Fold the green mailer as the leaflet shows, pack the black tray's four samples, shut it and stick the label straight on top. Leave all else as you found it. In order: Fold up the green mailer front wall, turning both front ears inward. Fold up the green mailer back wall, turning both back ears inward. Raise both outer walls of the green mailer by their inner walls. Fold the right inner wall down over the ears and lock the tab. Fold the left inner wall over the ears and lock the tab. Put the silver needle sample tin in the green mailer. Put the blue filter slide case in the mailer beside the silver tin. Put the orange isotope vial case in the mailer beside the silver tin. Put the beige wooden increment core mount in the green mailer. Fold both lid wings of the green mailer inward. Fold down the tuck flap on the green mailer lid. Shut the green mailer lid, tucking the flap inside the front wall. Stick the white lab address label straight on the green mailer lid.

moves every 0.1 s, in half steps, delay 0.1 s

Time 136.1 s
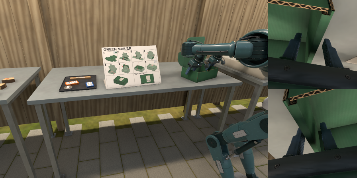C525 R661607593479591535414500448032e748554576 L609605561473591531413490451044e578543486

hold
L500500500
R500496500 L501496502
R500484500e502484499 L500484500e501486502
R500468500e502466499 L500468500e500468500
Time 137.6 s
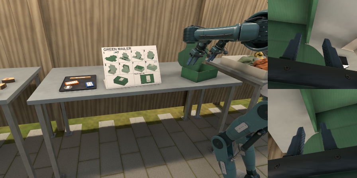C525 R661587593479591535414500448032e748534576 L609586561473591531413490451044e578523486

hold
hold
R491500454490506498509 L478494464491502493507
R482502408482514495518 L457490427481506486515
R477502388481516491500 L447488414479508483500
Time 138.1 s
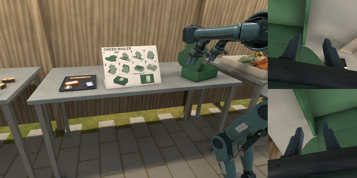C525 R659587583483594530412499453047e744535576 L604585553477594525412491454055e574522478

R477502388479518492512 L449490413479508481512
R479502391479518492500e440514491 L450490415477508482500
R482502392479516492510e441514489 L450488415477508482507
R480502389479516492500e440520482 L449488413477508482500
R479502391479516492510e438522477 L455488421480506485500
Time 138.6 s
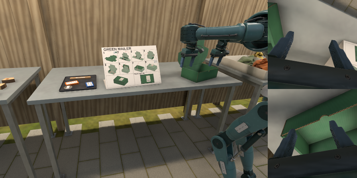C525 R654588553494599513405498468069e727540573 L590582530496600506407498462074e566519456

R479502391479516492500 L472492451487504490500
R480502400480516494500
R487500440488508497500
R496500480495502498500
L498500501
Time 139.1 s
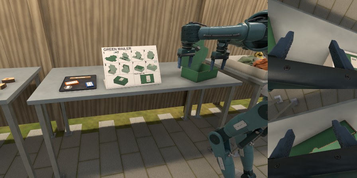C525 R650588533500600500402500478078e716545567 L586581523500600500407500464074e566518451

hold
hold
B500501500
B501502500
B502504500
B502506500
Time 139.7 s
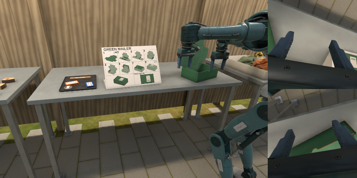C525 R649588533500600500402500478078e715545567 L585580523500600500407500464074e565518451

B503507500
B503509501
B504511501
R500500500 B505512500
B505513500
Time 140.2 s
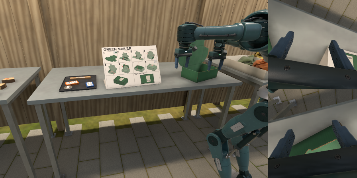C525 R643588532500600500402500478078e709545566 L579581522500600500407500464074e559518450

B505515501
B506517501
B507518500
B508519500
B508521501
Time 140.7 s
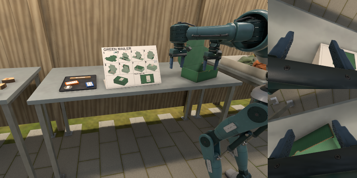C525 R633588530500600500402500478078e699545565 L570581521500600500407500464074e549518448

B508522501
B509524501
B510525501
B510526501
B510527501
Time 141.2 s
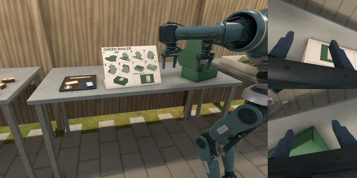C525 R619588528500600500403500477078e685545562 L555581518500600500407500463074e535518445

B511529501
B511530501
B512531501
B512532501
B512533501
